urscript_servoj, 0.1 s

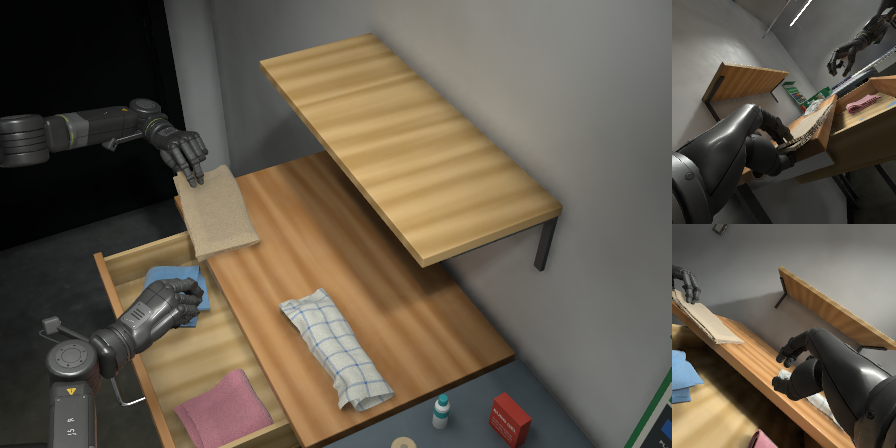R joints 59 56 -80 135 -23 -54 85, 480 -91 857, 65 29 -70, 64 29 71, 22, tips 15 28 125, 24 65 125, 6 65 125, -10 40 66, -21 39 60. L joints 71 32 -57 13 -25 97 71, 611 291 793, 20 -76 -61, -15 60 -79, 14, tips 15 -28 125, 24 -57 126, 6 -56 126, -10 -40 66, -22 -39 60. Torso joints 189. Base. Camera 348 -911 1771, 32 66 -68, 89 -45 -1
servoj([1.0325, 0.9734, -1.3965, 2.3625, -0.4034, -0.9463, 1.4921]) # right
rq_move(197) # right
set_thumb([0.015, 0.028, 0.125]) # right
set_index([0.024, 0.065, 0.125]) # right
set_middle([0.006, 0.065, 0.125]) # right
set_ring([-0.010, 0.040, 0.066]) # right
set_little([-0.021, 0.039, 0.060]) # right
servoj([1.2428, 0.5556, -1.0019, 0.2258, -0.4404, 1.6898, 1.2365]) # left
rq_move(217) # left
set_thumb([0.015, -0.028, 0.125]) # left
set_index([0.024, -0.057, 0.126]) # left
set_middle([0.006, -0.056, 0.126]) # left
set_ring([-0.010, -0.040, 0.066]) # left
set_little([-0.022, -0.039, 0.060]) # left
set_torso([0.189])
set_base([0.000, 0.000, 0.0000])

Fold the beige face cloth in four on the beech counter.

rq_move(196) # right
set_index([0.023, 0.066, 0.125]) # right
servoj([1.2582, 0.5406, -1.0069, 0.1779, -0.4461, 1.7178, 1.2276]) # left
rq_move(249) # left
set_thumb([0.015, -0.035, 0.124]) # left
set_index([0.024, -0.050, 0.125]) # left
set_middle([0.006, -0.050, 0.125]) # left
set_little([-0.021, -0.039, 0.060]) # left
set_base([0.000, 0.000, 0.0001])
